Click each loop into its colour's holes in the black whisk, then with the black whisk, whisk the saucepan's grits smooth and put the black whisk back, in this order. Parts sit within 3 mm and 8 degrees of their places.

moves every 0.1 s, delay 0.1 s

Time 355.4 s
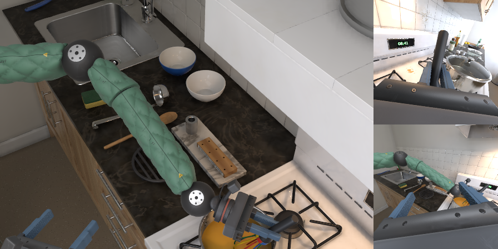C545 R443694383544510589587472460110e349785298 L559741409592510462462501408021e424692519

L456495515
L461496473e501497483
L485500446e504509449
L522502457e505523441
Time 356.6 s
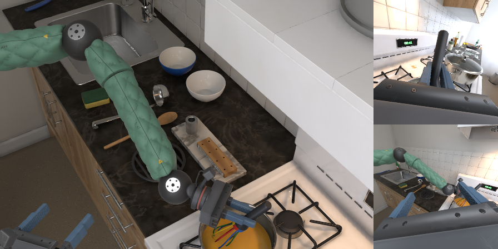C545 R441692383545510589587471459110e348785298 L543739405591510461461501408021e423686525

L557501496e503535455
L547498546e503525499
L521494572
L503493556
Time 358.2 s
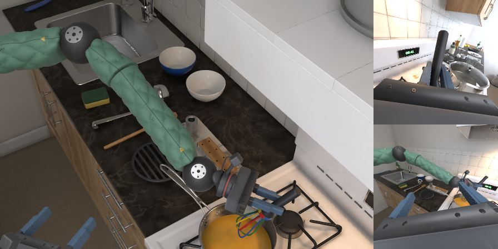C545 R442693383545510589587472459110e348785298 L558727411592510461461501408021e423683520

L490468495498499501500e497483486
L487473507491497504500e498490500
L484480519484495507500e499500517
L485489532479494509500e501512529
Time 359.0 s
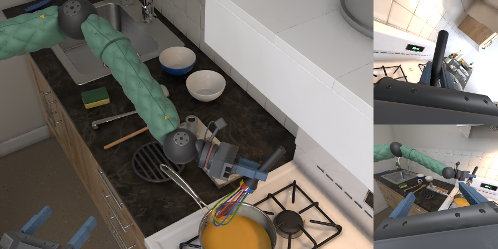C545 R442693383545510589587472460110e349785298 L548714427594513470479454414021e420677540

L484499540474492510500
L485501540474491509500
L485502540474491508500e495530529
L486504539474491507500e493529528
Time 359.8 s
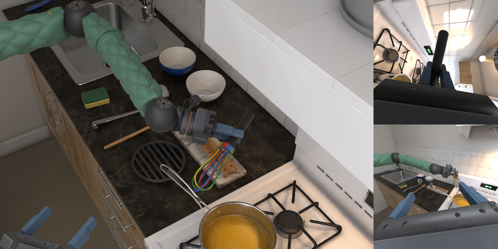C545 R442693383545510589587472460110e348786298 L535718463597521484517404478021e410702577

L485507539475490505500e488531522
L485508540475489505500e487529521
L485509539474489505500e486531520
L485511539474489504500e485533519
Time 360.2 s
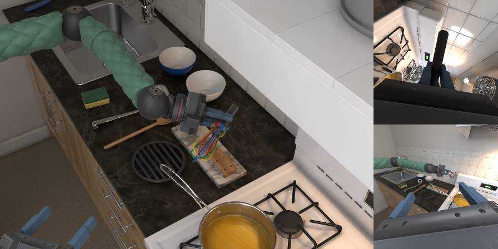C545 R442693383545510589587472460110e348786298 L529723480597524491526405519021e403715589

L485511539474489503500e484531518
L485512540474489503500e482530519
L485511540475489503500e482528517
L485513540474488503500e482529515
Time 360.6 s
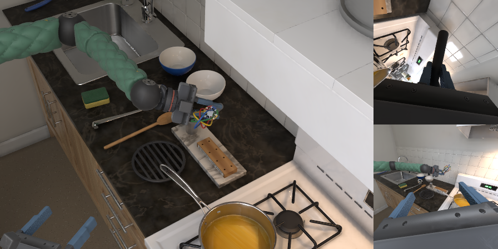C545 R442693383545510589587472460110e348786298 L523728497596527497524422558021e394727600

L484514540474487502500e481527515
L485515539475487502500
L485515539475487501500
L485517540474487500500
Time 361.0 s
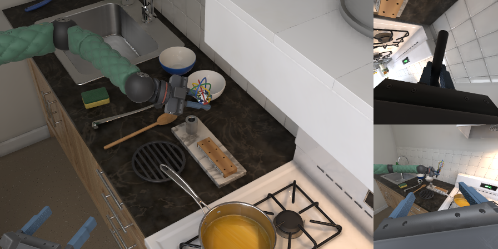C545 R442693383545510589587472460110e348786298 L518734512595531504514447584021e387735606

L485517540475487500500
L484518540475487500500e477523512
L485518537476487500500e478519511
L488520530481490500500
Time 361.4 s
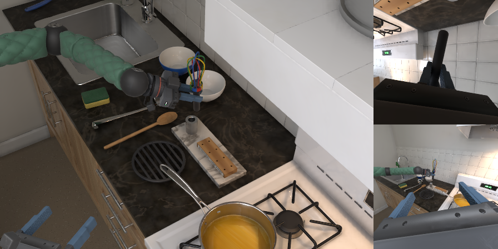C545 R442693383545510589587472460110e348786298 L511744531593534511493487599021e372748614

L492521521487493500500
L495520511493496500500
L498516505
L499508501
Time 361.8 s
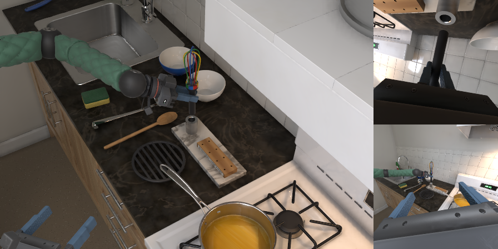C545 R442693383545510589587472460110e348786298 L509753537592536512487500599021e367753616

L498501500500500500500
L498498500
hold
hold
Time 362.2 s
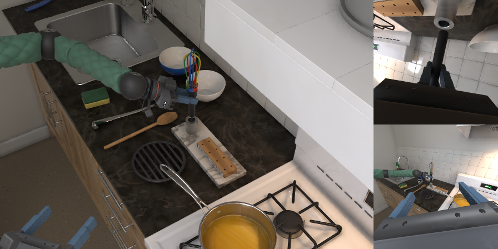C545 R442693383545510589587472460110e348786298 L508753537592536512487500599021e367754616

hold
L499498500
L498498498
L498498497
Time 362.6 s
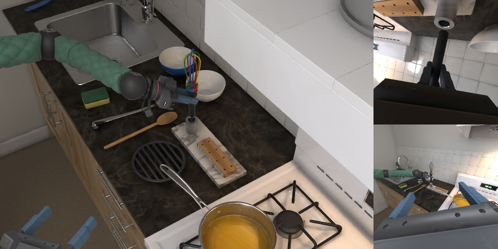C545 R442693383545510589587472460110e348786298 L508753537592536512487500599021e367754616

hold
hold
hold
L499503500
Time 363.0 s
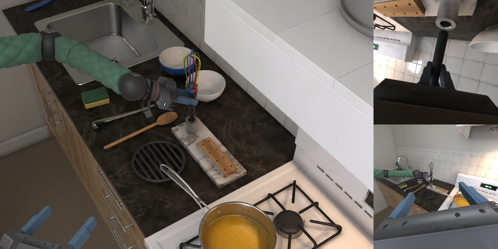C545 R442693383545510589587472460110e348786298 L508753536592536512487500599021e367754616

L499507499
L499509500
L498511500e502504497
L498514500
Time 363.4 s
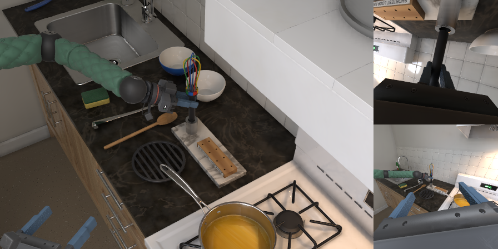C545 R442693383545510589587472460110e348786298 L508757536592536512487500599021e367755615

L499516501
L499521501
L499523500
L499519500
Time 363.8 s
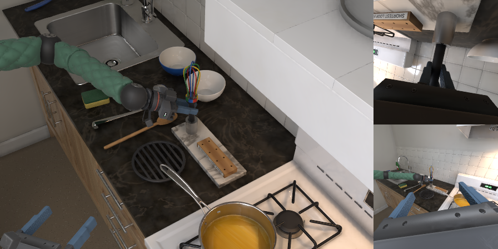C545 R442693383545510589587472460110e348786298 L508766536592536512487500599021e366758615

L499512500
L499506500
hold
hold
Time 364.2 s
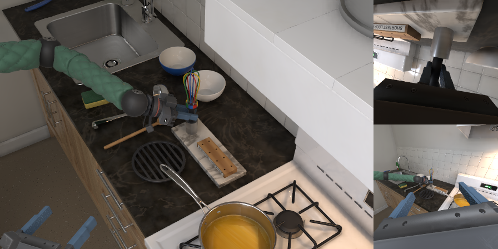C545 R442693383545510589587472460110e348786298 L508771536592536513487500599021e365761614

L499499500500500500529
hold
hold
hold
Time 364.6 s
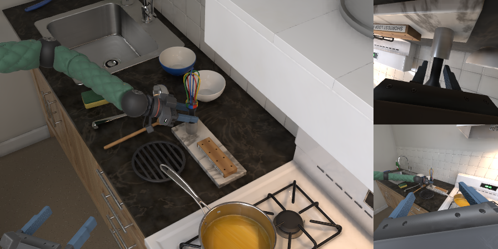C545 R442693383545510589587472459110e348786298 L508771535592536513487500599050e365762614

L498498501
L493496501e502497500
L487494500
L479490498
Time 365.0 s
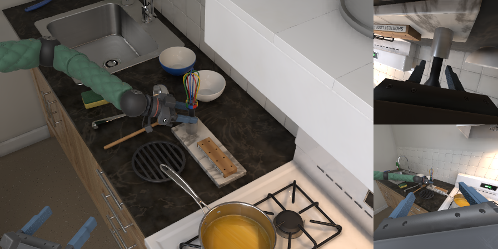C545 R442693383545510589587472460110e348786298 L507770536592536513487500599050e364761615

L471487496500500500505
L466483496
L465479496500500500512e491492510
L468477496e493489510
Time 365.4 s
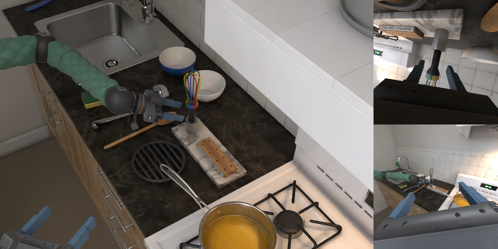C545 R442693383545510589587472460110e348786298 L492764533592536513487499599062e358758620

L472477497500500500503
L479482498
L487489499
L494494499
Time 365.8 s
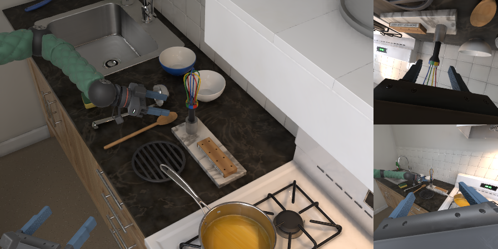C545 R442693383545510589587472460110e348786298 L484757532592536513487499599065e356755623

hold
hold
hold
hold
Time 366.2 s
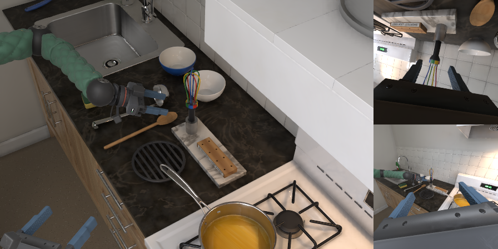C545 R442693383545510589587472460110e348786298 L483756532592536513487499599065e355754624

hold
hold
hold
hold
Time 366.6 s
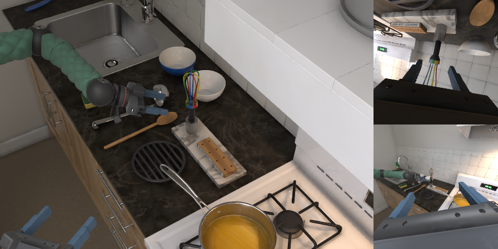C545 R442693383545510589587472460110e348786298 L483756532592536513487499599065e355754624

hold
hold
hold
hold
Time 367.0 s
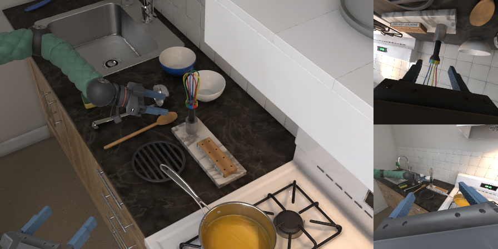C545 R442693383545510589587472460110e348786298 L483756532592536513487499599065e355754624

hold
hold
hold
hold
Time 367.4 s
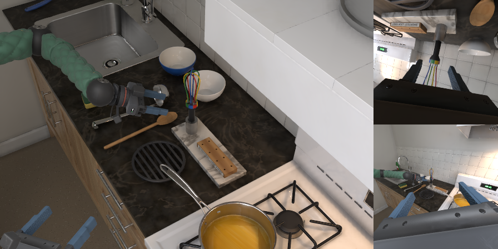C545 R442693383545510589587472460110e348786298 L483756532592536513487499599065e355754624

hold
hold
hold
hold
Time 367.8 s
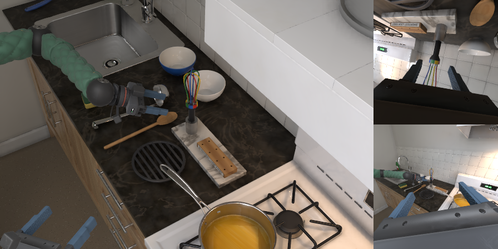C545 R442693383545510589587472460110e348786298 L483756532592536513487499599065e355754624

hold
hold
hold
hold
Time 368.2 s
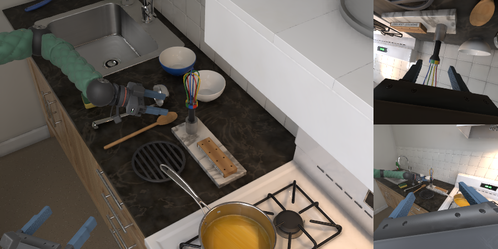C545 R442693383545510589587472460110e348786298 L483756532592536513487499599065e355754624

hold
hold
hold
hold
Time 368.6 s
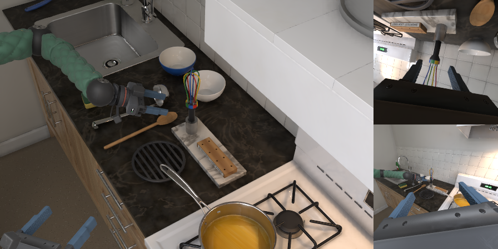C545 R442693383545510589587472460110e348786298 L483756532592536513487499599065e355754624

hold
hold
hold
hold
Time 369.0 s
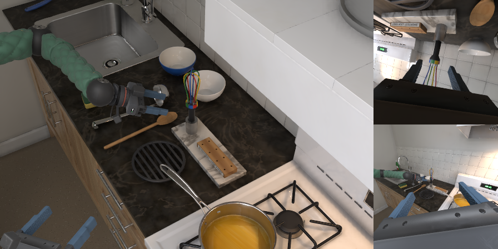C545 R442693383545510589587472460110e348786298 L483756532592536513487499599065e355754624

done
